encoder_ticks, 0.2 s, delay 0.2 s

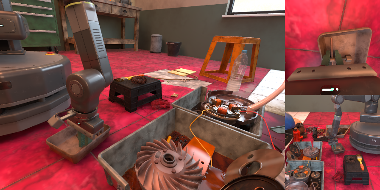R joints -40 96 69 5 23 -83, 433 236 22, -13 -7 -99, -87 -47 15, 17. Torso joints 24. Camera 856 171 378, -76 52 -39, 55 84 5
1595,3145,2833,2101,2310,1101,17,24

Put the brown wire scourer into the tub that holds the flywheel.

1582,3059,2916,2104,2313,1110,48,24
